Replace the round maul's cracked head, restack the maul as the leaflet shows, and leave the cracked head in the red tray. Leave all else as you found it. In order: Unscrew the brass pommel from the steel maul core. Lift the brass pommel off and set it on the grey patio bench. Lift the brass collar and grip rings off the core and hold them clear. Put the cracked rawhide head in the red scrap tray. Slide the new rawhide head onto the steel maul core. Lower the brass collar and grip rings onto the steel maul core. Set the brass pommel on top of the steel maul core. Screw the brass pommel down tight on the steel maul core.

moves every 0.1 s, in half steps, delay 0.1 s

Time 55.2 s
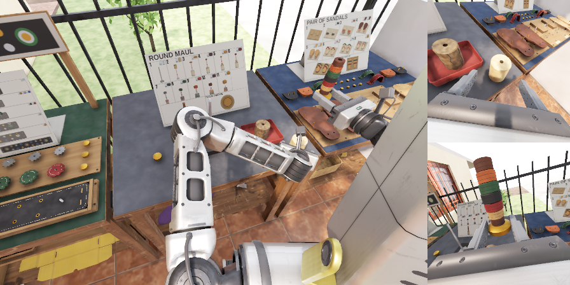C552 R577599375452500588588500548045e664616291 L569648358536557573590500455090e483590327

L522528540e521518505
L522528540500500500496e525518504
L522528540e525524504
L521526539e523526504
L516522530e517520502
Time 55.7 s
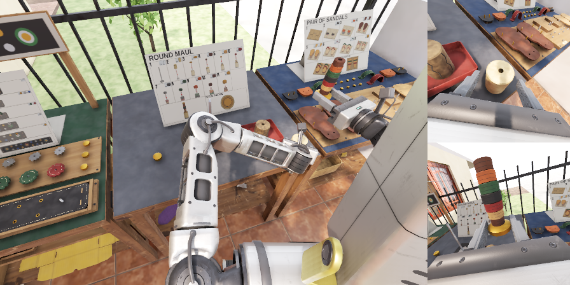C552 R577599375452500588588500548045e664615291 L575655369536558573589501455079e489595328

L511514519e512510500
L505506509e507506501
Le500500500
hold
L500500500500500500460
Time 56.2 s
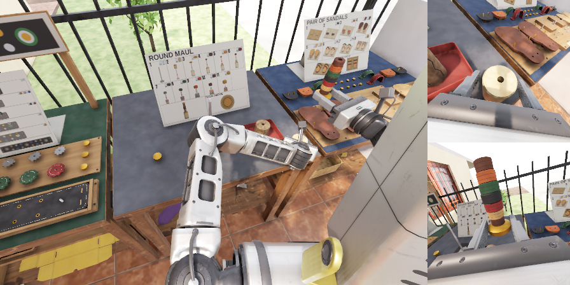C552 R577599375452500588588500548045e664615291 L578659374536558573589500455079e492598328

L500500500500500500460
L500500500500500500460
L502500499500500500490
L500500500500500500490
L500500500500500500490
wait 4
L500486500
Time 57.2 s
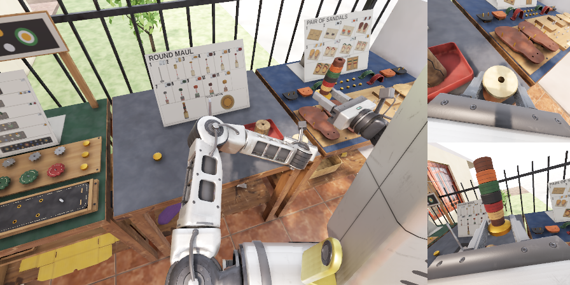C552 R577599375452500588588500548045e664616291 L578659374536558573589500455058e492598328

L500470500
L496442500e488460495
L488422500e479446491
L471410505e461440487
L451412506500498500500e446446484
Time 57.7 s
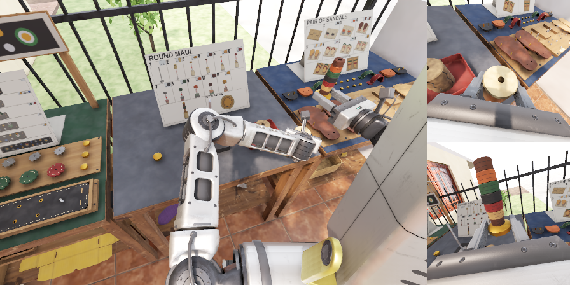C552 R577599375452500588588500548045e664616291 L577648374536558573589500455058e489591327

L432420510e431450478
L421434509502498499500e424456473
L414438510502498499500e421462468
L414440510500496500500e422468465
L415438512e424474462
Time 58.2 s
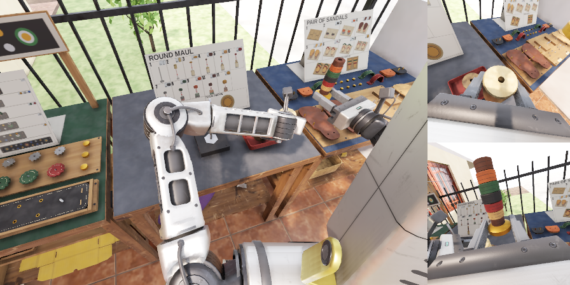C552 R577599375452500588588500548045e664616291 L556626377535557574590500457058e471578321

L415440512500498500500e429478457
L413440511500496500500e431482453
L414440510e435486451
L414438510500498500500e439490451
L413440511500498500500e445494453
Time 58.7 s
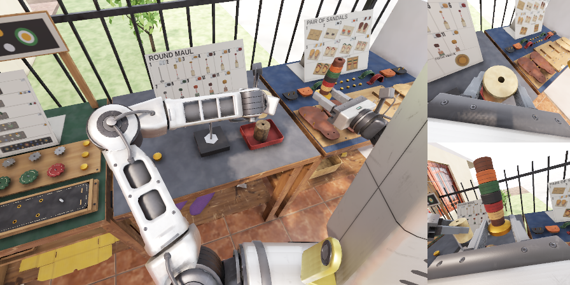C552 R577599375452500588588500548045e664616291 L533610380533557575591500459058e451572309

L413442511500496500500e448502455
L411448512e453506455
L406458512
L402468512
L408484511
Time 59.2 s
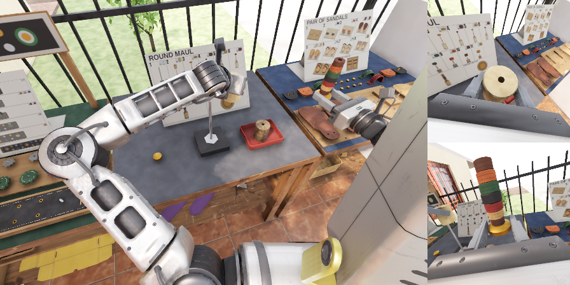C552 R577599375452500588588500548045e664616291 L508597383532558575592500461058e437574297

L423496510500498500500
L449512507
L474524503
L490524499
L497518499
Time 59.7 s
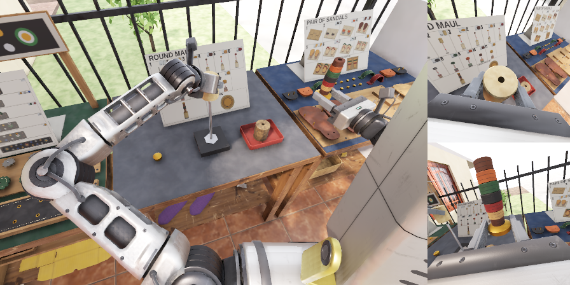C552 R577599375452500588588500548045e664616291 L493599385532558575592500461058e429580290

L500514500
L500514500e498498496
hold
L501500497
hold
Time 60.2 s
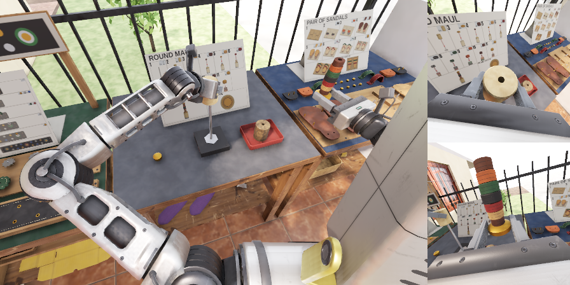C552 R577599375452500588588500548045e664616291 L493602385532558575592500462058e429581290

hold
L500512500
L500530500
L500554500
L500572500
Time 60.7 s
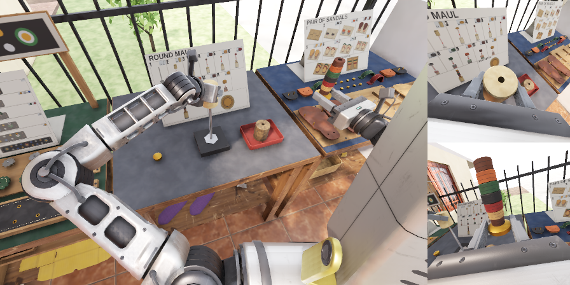C552 R577599375452500588588500548045e664616291 L493607385531558576592500462058e428582290

L499584498
L499586498
L499588498e497526506
L499588498e497528506
L500588500e498530508
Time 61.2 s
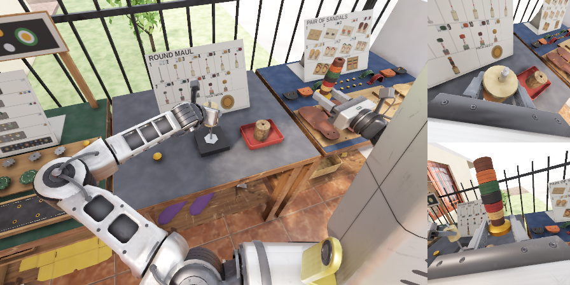C552 R577599375452500588588500548045e664615291 L493630385531558575592500462058e426590291

L500586500e502530512
L499570498
L499552498
L499534498
L500526500500500500518
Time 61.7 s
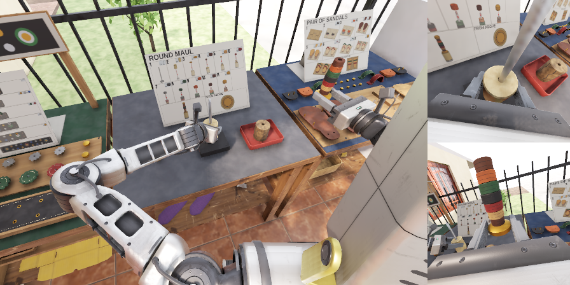C552 R577599375452500588588500548045e664616291 L493649385532558575592500461058e427598294

L500512500
hold
hold
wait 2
L496494489
L490484478
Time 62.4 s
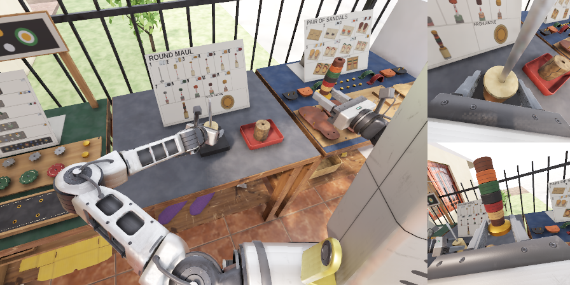C552 R577599375452500588588500548045e664616291 L493651385532557575592500461076e427600294

L483470461
R497498499 L476460447
R488498500 L467458443496496500500
R476500502500498500500 L458466448488492500496
R457502505500494500500 L447486465476484502500e485488460
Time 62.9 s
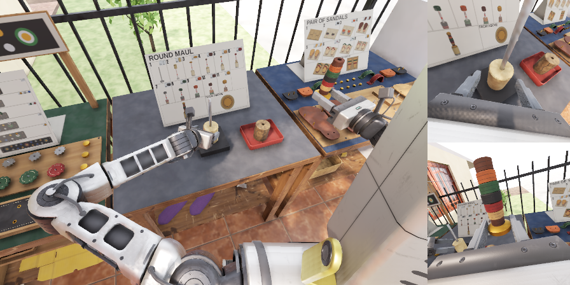C552 R576599375452500588588500548045e663616292 L487643374531558575593499463076e421599282

R438500507500492500500 L434504479464476501493e496486484
R415502508500490500500 L417516486453468501500e502484499
R397502508502488499500 L405520484444460501496e506482511
R391502509503488501500 L399518482439458501500e512476523
R389502510501486502500 L401516481439458501495
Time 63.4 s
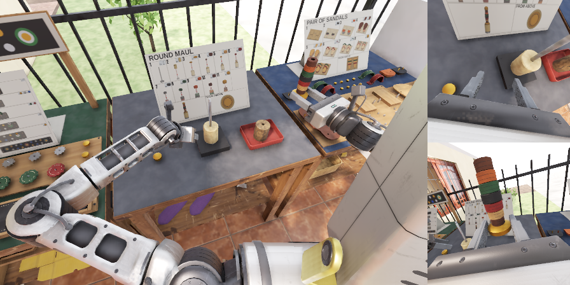C552 R557600377445501584584500555045e652619306 L468644367514582555599491489063e419595278

R388504508500486500500 L405514481442460502500
R388502508500486500500e417508548 L412514480446462502500
R388502508500486500500e411508542 L427514483455470502500
R388504508500486500500 L448516488467478502500
R390502508500486500500 L468524492480486502500
